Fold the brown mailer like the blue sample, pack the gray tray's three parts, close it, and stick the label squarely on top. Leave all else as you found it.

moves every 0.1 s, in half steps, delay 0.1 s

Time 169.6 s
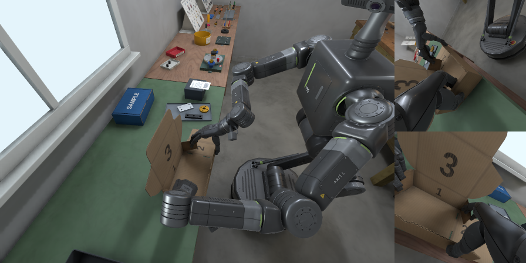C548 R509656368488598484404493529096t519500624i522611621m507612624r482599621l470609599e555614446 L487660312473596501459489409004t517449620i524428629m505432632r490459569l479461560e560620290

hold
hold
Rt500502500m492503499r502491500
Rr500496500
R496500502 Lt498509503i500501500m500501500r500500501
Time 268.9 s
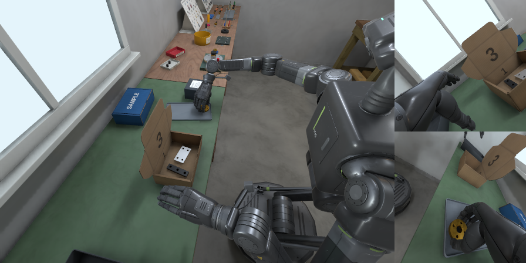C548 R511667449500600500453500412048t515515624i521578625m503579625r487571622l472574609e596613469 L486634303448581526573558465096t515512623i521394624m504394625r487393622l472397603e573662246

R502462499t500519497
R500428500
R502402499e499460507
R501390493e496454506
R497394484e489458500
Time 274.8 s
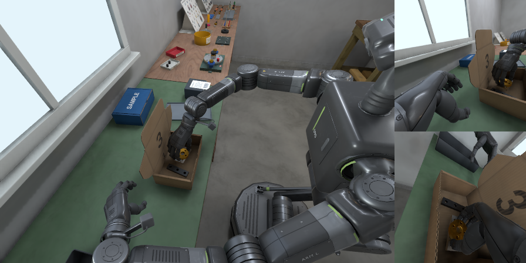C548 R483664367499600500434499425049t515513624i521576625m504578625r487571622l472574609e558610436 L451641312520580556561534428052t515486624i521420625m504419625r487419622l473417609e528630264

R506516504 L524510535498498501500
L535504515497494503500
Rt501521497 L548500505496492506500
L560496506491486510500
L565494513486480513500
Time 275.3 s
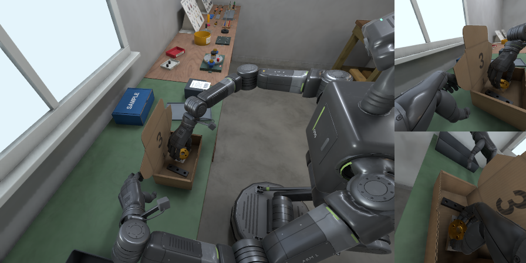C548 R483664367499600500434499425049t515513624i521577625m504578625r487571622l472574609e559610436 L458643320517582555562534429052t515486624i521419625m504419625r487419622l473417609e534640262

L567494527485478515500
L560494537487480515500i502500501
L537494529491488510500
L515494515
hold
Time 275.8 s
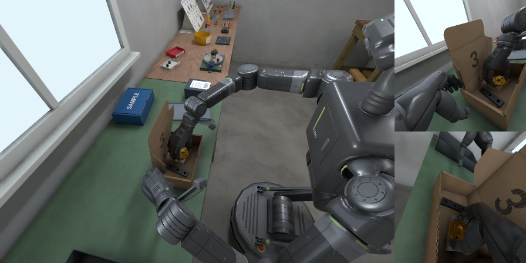C548 R483664367499600500434499425049t515513624i521577625m504578625r487571622l472574609e559611436 L471643325498589546570534437052t515486624i520420626m504419625r487419622l473417609e545649254

L502498504i502500500
hold
R506512504t501510499i500496499m500496499 L504496489
R506502504t500499500i500499500m500499500 L503490463498504501500
R505496502i500501500m500501500r500501500l500501500 L504486439498506501500
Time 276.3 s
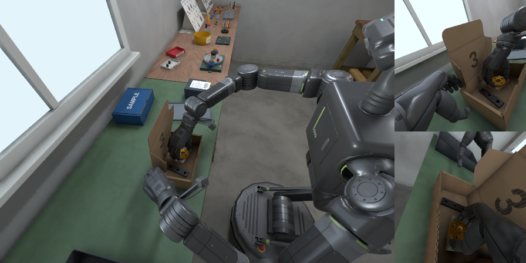C548 R483664367499600500434499425049t515513624i521577625m504578625r487571622l472574609e559610436 L471643324498589546570534437052t515486624i522420626m504419625r487419622l473417609e546649253

R503492503t500498500i500501500m500502500r500502500l500502500 L504486430498508501500i500500499
R505470502t500499500i500502500m500503500r500503500l500503500 L516488442495508504500
R507438501t500498500i500503500m500503500r500504500l500504500 L537488466490508507500i499500500
R510414507497502499500t500495500i500508500m500506500r500511500l500512500 L551490486486510508500
R514412516495504498500t500496500r500513500l500511500e506456519 L553492496484510509500
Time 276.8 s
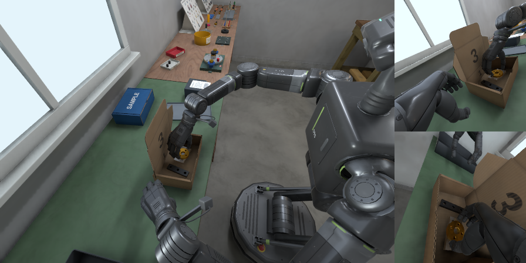C548 R484658368500600500434500425055t515510624i521580625m504581625r487575622l472577609e559608437 L474640310498590543565534432052t515486624i522420625m504419625r487419622l473417609e549645244

R521424537490508498500 L543494503486510508500
R530442557482512499500l501502500 L530494513489508505500
R537458573477514497500 L520496524489508505500
R538468580474514496500t500501500l500501500 L514496536489508505500
R539470581474516496500t500501500 L510496548488508503500
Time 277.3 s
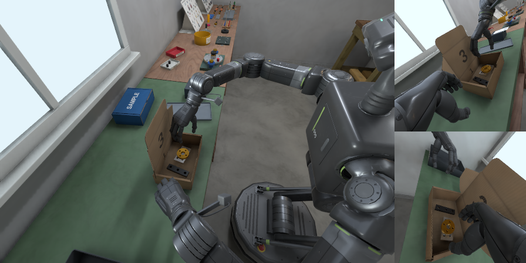C548 R490640379501599486427491432065t515506624i521587625m504586625r487587622l473589609e570603452 L484639312495595532557529423052t515486624i521420625m504419625r487419622l473417609e550644241

R540470579474516496500e572510562 L509498555488508503500
R529476575474514496500e564510550 L508498567488512503500
R510490566475510498500 L507502580489514505500
R491502559478508499500 L506506592489516505500
R486506557478506499500 L506506596489518505500
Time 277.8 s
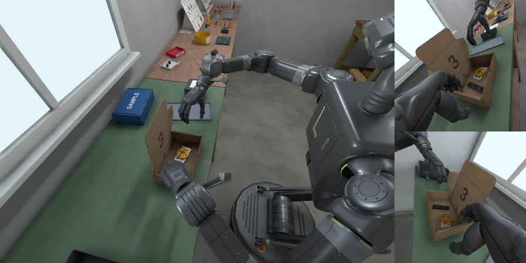C548 R496635395500594467420480444064t515507624i521587625m504586625r487587622l472589609e583606463 L485640326495597523549523416052t515486624i521420625m504419625r487419622l473417609e543643249

R485504555478506499500 L506504596489518505500
R488504556478506501500 L508504595489518505500
R486504552478506501500 L509508593491516504500
R483506551478506501500 L507516589491516504500
R476506544482506499500 L504536573493514503500
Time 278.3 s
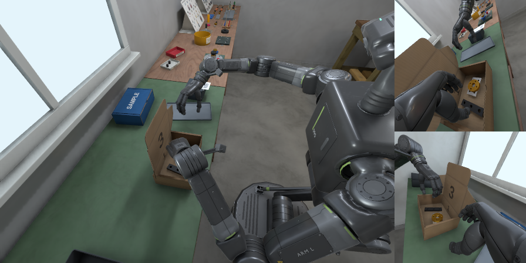C548 R492636409498586449417470453064t515507624i521587625m504586625r487587622l472589609e587613464 L486642350494599515535516408052t515486624i521420625m504419625r487419622l473417609e533641268

R468506532487504499500 L503558547495510502500
R457504517 L503574521
R447506508e449496464 L502580505
R441506505e438488455 L502572499
R437508506e433488444 L501556497
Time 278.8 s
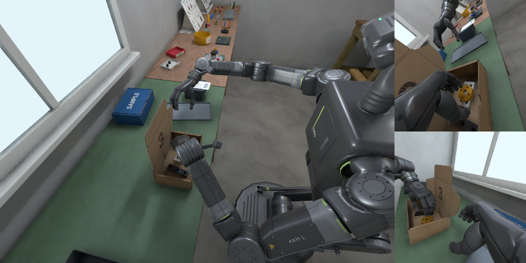C548 R483638417497580441416466459064t515507624i521587625m504586625r487587622l472589609e580616459 L487657361494599510528512405052t515486624i521420625m504419625r487419622l473417609e534645275

R451506504e445490450 L501532497
Re470494472 L503522497
R494500501
hold
Lm500501500
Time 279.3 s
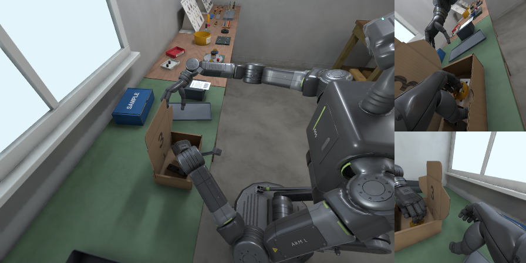C548 R473640417497581441416466458064t515507624i521587625m504586625r487587622l472589609e570614450 L487662361493599513527515405052t515486624i521420625m504419625r487419622l473417609e537648274

Li500499501
R500498500
R498502486
R494512461
R494516448
R502514455 Li500498501
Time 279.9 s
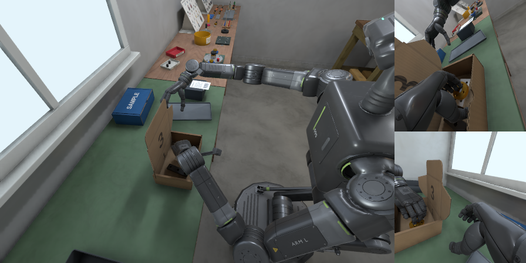C548 R472642413496581441416466458064t515507624i521587625m504586625r487587622l472589609e570616449 L487662362493599514527515405051t515486624i521421625m504420625r487419622l473417609e537648274

R517506468503504501500
R536500477505508502500e544504544
R548498476511512504500e558494557
R554498469514518507500e564482559 Li499498501
R552498459519520509500e553466551
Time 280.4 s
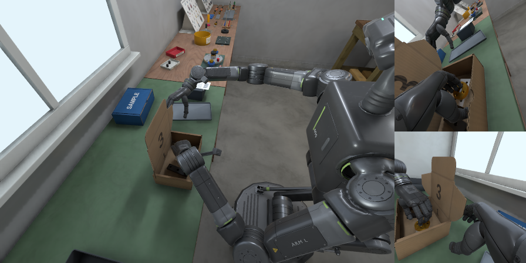C548 R478643406492583445414466461064t515507624i521587625m504586625r487587622l472589609e577617456 L487662362493599514527516405051t515486624i521420625m504420625r487419622l473417609e537648274

R546498446519520509500i500499500 Li500497501
R534496448514516507500i501499500
R515496465508508503500i502500500 Li500496500
R502496486 Li500496500
hold
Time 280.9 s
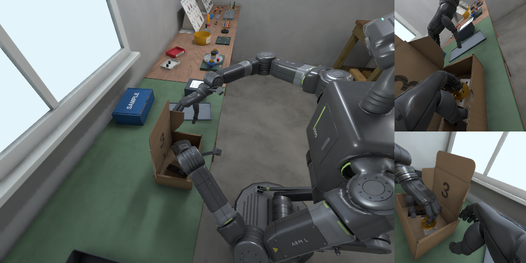C548 R487643398479588458411465471064t515507624i520586625m504586625r487587622l472589609e585609464 L487662362493599514527515405051t515486624i521420625m504420625r487419622l473417609e537648274

Li500496501
R503496501t500503500i502497500m500497500r500498500l500499500
R517484534505504498500t500509500i501491500m500492500r500492500l500493500
R531474565510508498500t500512500i501487500m500488500r500489500l500489500
R529468566512510497500t500503500i500498500m500499500r500493500l500494499 Li500496501
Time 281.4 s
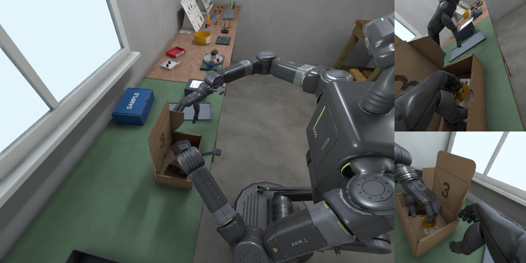C548 R488642400480589460410467471057t515511624i521583625m504583625r487584622l472586610e587608465 L487662361493599514527515405052t515486624i521420625m504420625r487419622l473417609e537648274

R516464545511510495500t501511499i500495500m500498500r500494500l500494500e523466516
R496446521511516491500t501520497i499491499m500495499
R483424510514524487500t500499500i500498500m500498500l500498500
R477408503517528484500t499497501i500500501m500499500l500499500
R474406501519530483500t499492501m500499500
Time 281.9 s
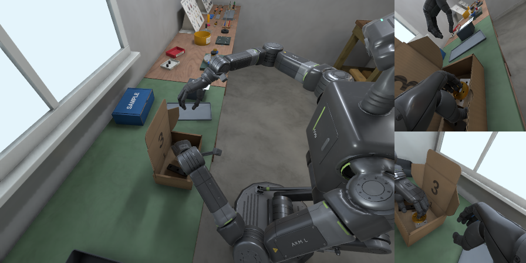C548 R491630410481594472405475481029t516528623i521571625m504574625r487574622l472576609e590598468 L487662361493599514527515405052t515486624i521420626m504420625r487419622l473417609e537649274

R466418493517530484500
R457436482518530486500t500499500i500500499e433434442
R443460466518532486500e425436426
R436476454518532486500e418448410 Li501496500
R436488441517528488500e418464399
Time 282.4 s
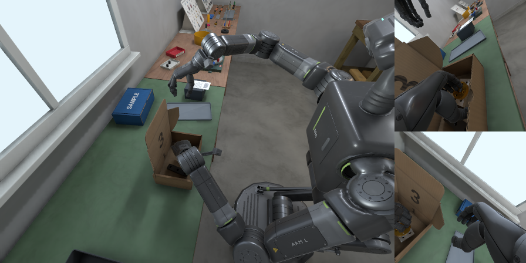C548 R482612408489599490401490505038t515520624i521573625m504574625r487574622l472575609e575582456 L487662361493599514527515405052t515486624i521420626m504420625r487419622l473417609e537648274

R442492429514524492500e427472395
R455500413508514494500e441484402 Li500497501m500499500
R470506404504506498500e453494414
R482516416e466502434
R487518436e475504450
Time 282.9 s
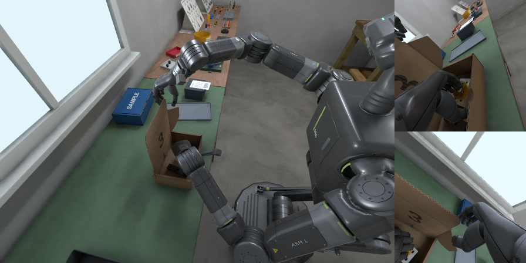C548 R469612387496600501402496521038t515521624i521573625m504574625r487574622l472575609e556576428 L487662361493599514527516405052t515486624i521419625m504420625r487419622l473417609e537648274

R491528465e487514475 Li500498501
R496534486499500503500e494518496
R502526499503500516500e508510523
R510514502506500528500
R513506501507500536500
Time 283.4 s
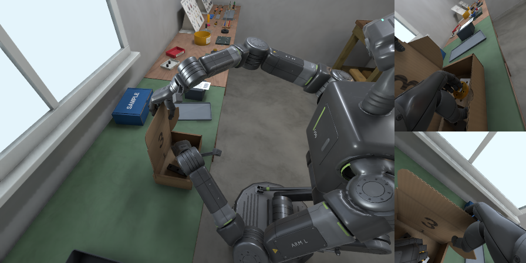C548 R467618380492600502403492521038t515521624i521573625m504574625r487574622l472575609e555578426 L487662361493599514527516405052t515486624i521419626m504419625r487419622l473417609e537648274

R514506498506500539500
R514508498508498538500
R513512499508498538500
R513518499508500538500e506518517 Li499498500
R511526500507500536500
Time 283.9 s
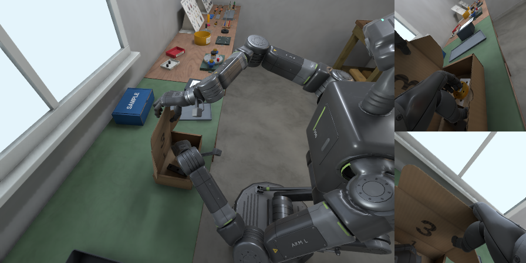C548 R469619379460591509411459519038t515521624i521573625m504574625r487574622l472575609e558580434 L487662361493599514527516405052t515486624i521419626m504419625r487419622l473417609e537648274

R507532501507500536500
R502540504509500535500 Li500499500
R495542504509502535500
R490544507508502533500e490546493 Li501500500
R489536505506500524500e492532493
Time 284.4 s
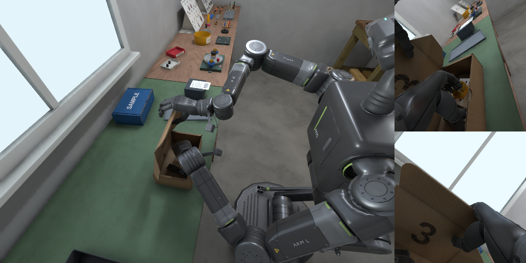C548 R471621379433573514429431515038t515520624i521573625m504574625r487574622l472575609e558587437 L487662361492599514528515405053t515486624i520418625m504419625r487419622l473417609e537648274

Li501501501
hold
Li501500501
R495506504l501499500
R497500503499502494500t500494500i500506500m500506500r500506500l501506500 Lt500506500i501494501m500495500r500495500l500495500
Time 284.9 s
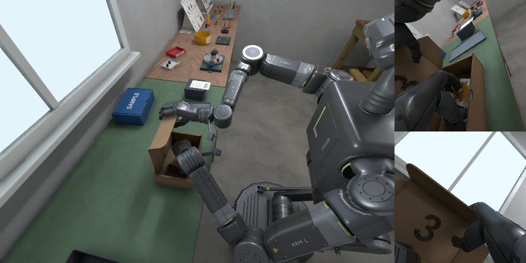C548 R469624379425565515437424513038t515520624i521573625m504573625r487574622l472576609e558591436 L487662361493599514527515405052t515486624i521419625m504419625r487419622l473417609e537648274

R501486502498502481500t500493500i500507500m500507500r500507500l501508499 Lt500512500i501487500m500488500r500489500l500490498
R504476500495502474500l501508499 Lt500515500i501480500m500485500r500486500l500488497
R507472501495500474500l500502500 Li500480499m500490500
R509472516496500477500 Lt500505500i500489498m500495501
R510464537496500482500e523464527 Li499498499
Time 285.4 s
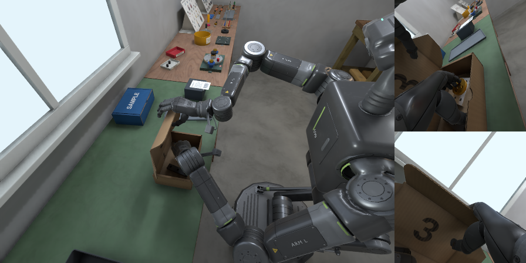C548 R471621379436576513426434515051t515514624i521580625m504580625r487581622l473585609e559586437 L487663361492599513527515405083t515501624i522400625m504407624r487405622l472404607e537649274

R510466552497500488500e532464538 L503490501i499506501m500495502
R512480556e534482542 L503452501i499507501
R511492554500500500500 L502412499
R515498553502500504500 L502392490500498500500i500502500m500501500
R514498551 L503410468503492501500m500502499
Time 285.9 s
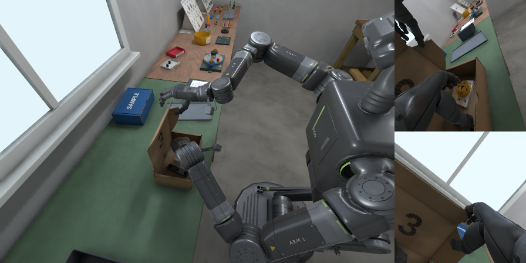C548 R473616392442581512421441516052t515514624i521580625m504580625r487581622l473583609e567581448 L486652361493599511528513405085t515502624i521404625m504402626r487404622l472403606e532642275

R512498552502500504500 L502434440508484503500
R512498552502502504500e530504533 L499460415512476503500m500501500
R510498548500500504500e533504534 L499478400515474504500
R510500548500500504500e532508532 L501486390518472505500
R511504543500498504500e530508528 L502488387518470507500
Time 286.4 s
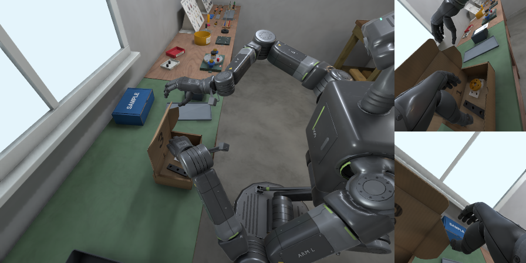C548 R476615403440579512423439516052t515514624i521580625m504580625r487581622l473583609e574582455 L486640346489598518541521411084t515502624i521404625m504404625r487404622l472403606e535642263

R513508534e526510523 L500490393517470508500e570518416
R511512524498496501500e519512518 L499492400517470508500e571516429
R510518513498494501500 L496494408515470509500
R510524509498494501500 L492494418514470511500
R512532503496492500500 L487494431515470513500
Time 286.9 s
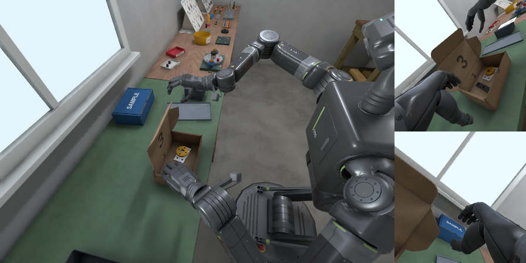C548 R478618411438578510423437514052t515514624i521580625m504580625r487581622l473583609e580585461 L485637320476593528560537429084t515502624i521404625m504404625r487404622l472403606e553647242

R513540501494490501500 L484494446515472513500
R516546497494486501500 L477490464515478513500
R516548497494486501500e517528514 L469486485515484513500
R516548497493486499500 L456478509515488515500
R516550497493486499500 L441470529521492517500
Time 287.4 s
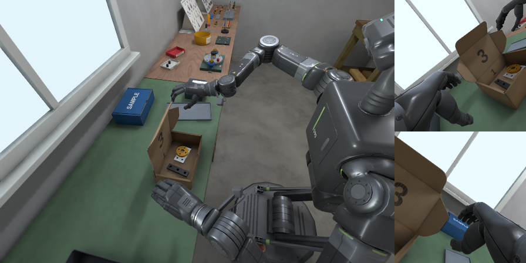C548 R481630410437578500422438509052t515514624i521580625m504580625r487581622l473583609e585593465 L478635308458584534568554451084t515502624i521404625m504404625r487404622l472403606e563653240

R516548497494486501500 L430466540523494518500
R516548497494488501500 L426466546525494517500
R514538496496490500500 L426464546526494519500
R508518499 L427466543524494520500
L443474534520496515500
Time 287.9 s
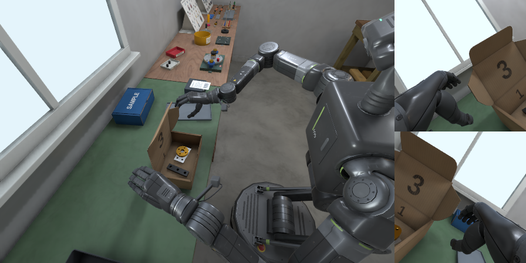C548 R484641409438578490421438504052t515514624i521580625m504580625r487581622l473583609e588600467 L461627317445570546562571466084t515502624i521404625m504404625r487404622l472403606e555656253

L471484518
hold
hold
hold
hold
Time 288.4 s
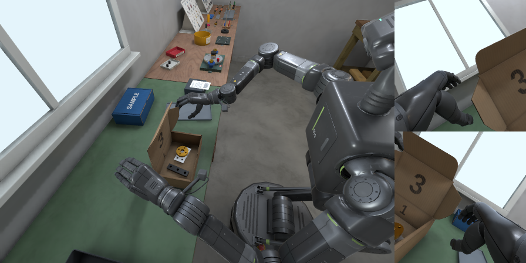C548 R485641409438578489421438504052t515514624i521580625m504580625r487581622l473583609e589600467 L453623322440562551557577473084t515502624i521404625m504404625r487404622l472403606e551657260

hold
R499498498
hold
R501498497
hold
L502498499
hold
R499498498 L503498501
R492498488e485496491 L501498513
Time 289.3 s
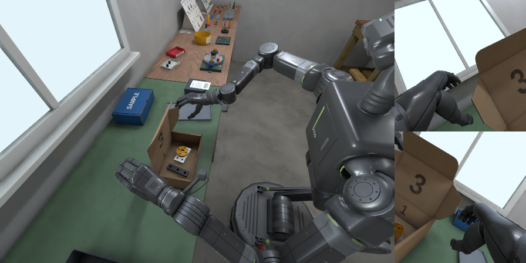C548 R484641409438578489421438504052t515514624i521580625m504580625r487581622l473583609e588601467 L453623322440562551557577473084t515502624i521404625m504404625r487404622l472403606e551657260

R487498480e476496486 L501498526
R488498479e479498487 L501496528
R498498481501502502500e484502489 L508498523
R515496474502506504500 L518494520496494500500
R526496464502510505500 L528496523492488497500
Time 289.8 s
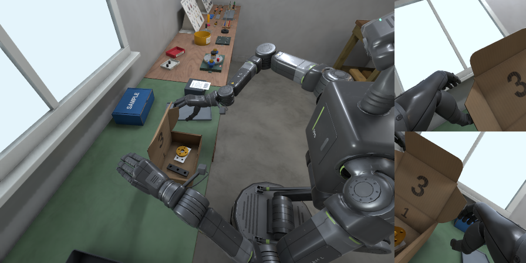C548 R482641404438578490422438504052t515514624i521580625m504580625r487581622l473583609e584600464 L454623327440562550558577473084t515502624i521404625m504404625r487404622l472403606e550659265

R525498458504514505500 L528494525489482494500
R518498457508518503500 L525496526489480494500
R512498458509518505500i501500501 L519494529489484494500
R508498459509516505500e454506461 L518490529490490493500t502499500
R503494468507508501500 L514482527499504494500
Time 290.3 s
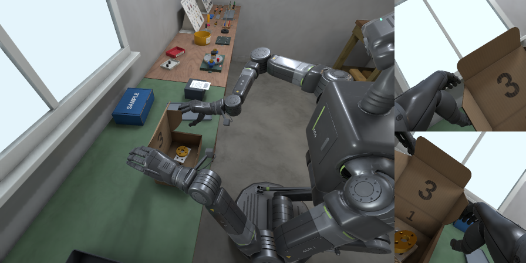C548 R486641396435576501425435511052t515514624i521581625m504580625r487581622l473583609e577603459 L459623333437568537564573475085t513503624i521404625m504404625r487404622l472403606e551662275

R500490476506500499500 L512476523508518494500t503498501e481486502
R498490486504494498500i500499500 L509476516509524496500e483484486
R498490490502492499500 L507480510509524496500t504497501
R499490494501492497500 L506482508507524497500
R500490496501492497500 L505484506507524497500t505497500
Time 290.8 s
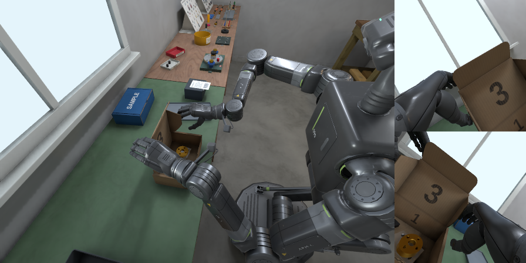C548 R486640390435575504425434509051t515514624i521580626m504580625r487581622l473583609e572602455 L461619338445570547563571469085t513503624i521404625m504404625r487404622l472403606e547659275

R498488496502492499500 L506490508504528500500
R499486498503492501500i501501499 L508494507503532503500
R500486500504494498500 L509496505503532503500
R501486502503494497500i501503499 L509498505505532502500t504497501
R501488502501492497500i501503500 L508498503506534504500
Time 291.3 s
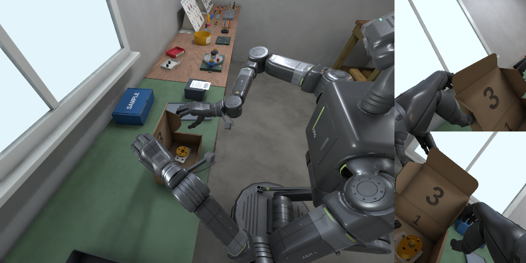C548 R485638390436577502424436503051t515514624i521578625m504580625r487581622l473583609e573600456 L463617340459568561554572456085t515503624i521404625m504404625r487404622l472403606e543654267

R502490504502490499500i501503500 L508498503507534506500
R502490504500490500500i500503500 L508498503507534506500t503496501
R502490504500490500500i500503501 L508498503506530504500i501501501
Ri500503501 L505498502503518501500
Lt501496501
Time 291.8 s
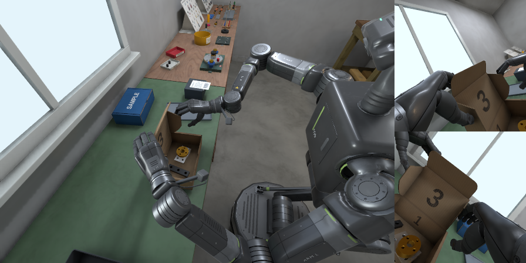C548 R485636390437577497423437497052t515514624i521580625m504580625r487581622l473583609e576598459 L464618341476563574537576447084t517503624i521404625m504404625r487404622l472403606e541650266

L503498501500502500500
Lt500497501i500499500r500501500
Lt499494501i499501500m500501500r500505500l500504502
Lt499492501i499503500m500502500
R502498499500498500500 L508498499504502505500t500493500
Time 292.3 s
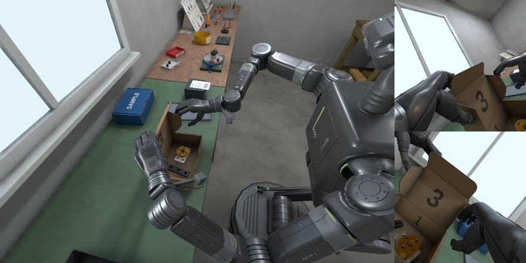C548 R485636390437577497423437496052t515514624i521581626m504580625r487581622l473583609e576598459 L465618341479563575535576446084t516502625i521404626m504404625r487405622l472404607e540649266

R503500497500496500500 L515500495509510511500
R506502495498494496500 L524506494510516517500t500494500m500501500
R515508495497494493500e503490501 L532514492508518518500t501494500i501502500m500502500r500502500l500501500
R521514497497496488500 L538524492506518517500l500502501
R523518496496496486500 L541532493506518513500t502497500m500502500r500503500
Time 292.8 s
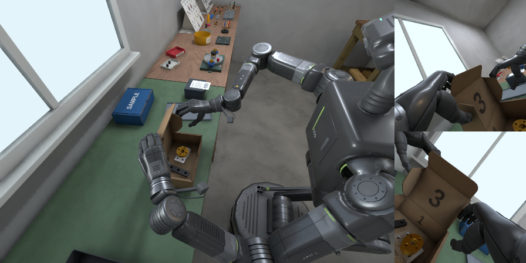C548 R486636389439579494421438494052t515514624i521581626m504580625r487581622l473583609e577597459 L469619340480557580522582447077t515498625i520406626m504406625r487409622l472408608e543653267

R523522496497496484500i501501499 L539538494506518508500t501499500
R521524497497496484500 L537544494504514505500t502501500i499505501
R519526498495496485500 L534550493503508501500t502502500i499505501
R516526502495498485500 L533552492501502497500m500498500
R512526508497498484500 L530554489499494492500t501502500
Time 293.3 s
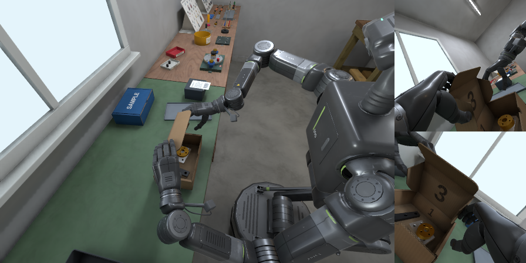C548 R492642389449585489415448494052t515514624i521581625m504580625r487581622l473583609e579596461 L479626338485550585509586450078t515496625i522400624m504406625r487412622l472409609e550659268

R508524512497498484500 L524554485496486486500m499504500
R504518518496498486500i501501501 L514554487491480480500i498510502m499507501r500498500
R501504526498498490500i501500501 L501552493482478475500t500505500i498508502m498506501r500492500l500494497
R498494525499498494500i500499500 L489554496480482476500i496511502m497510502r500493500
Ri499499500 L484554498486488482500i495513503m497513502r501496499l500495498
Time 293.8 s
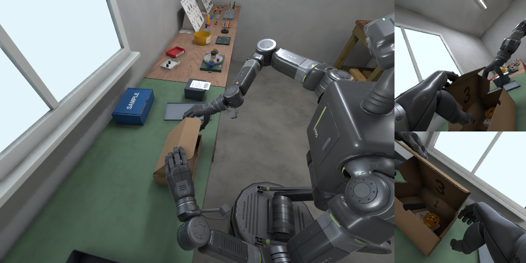C548 R495647392459590486410458494052t515514624i522582625m504580625r487581622l473583609e582594463 L486635335482553583521584450090t516499625i525395623m508394624r487405622l472408608e561665263

R495500502499500498500i499499500 L487538499i496512502m497510501l501500500
R500498500 L497518499496498495500t498504499i499507501m499500500r500501500l500501500
Lt496508499l500499500
L501512502t496510499l500499500
Lt496512498i500506501m501499500r500501500l500501501
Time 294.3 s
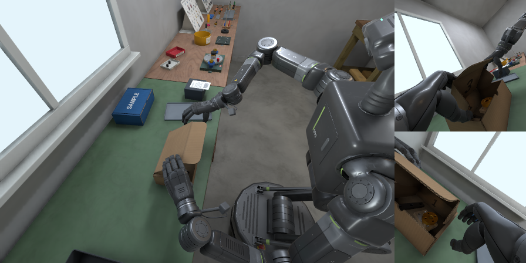C548 R495646394461591485409459493052t515514624i521580625m504580625r487581622l473583609e583593464 L484641334482559579529579447076t517495625i520404625m503405626r487403622l472403606e563665261

Lt496513498l499500500
L500500500500500500500t496515497l500499500
Lt496516497i501506501
Lt496516497
Lt496515497
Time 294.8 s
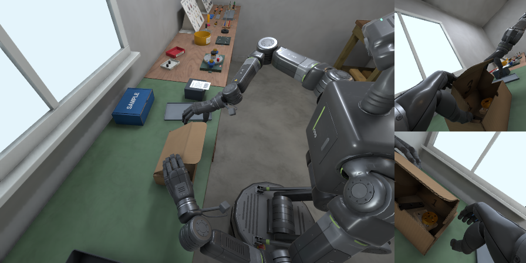C548 R495646394461591485409459494052t515514624i521580625m504580625r487581622l473583609e583593464 L484640335482559579530580447078t516498625i520406626m504405626r487404621l472403606e563665261

Lt496516496i501502501
hold
L499512498497500499500t496517495i501501500
L500516500495500498500i501500500
R499498498 L500516500t496517496
L500516500496500500500t496518496i501500500
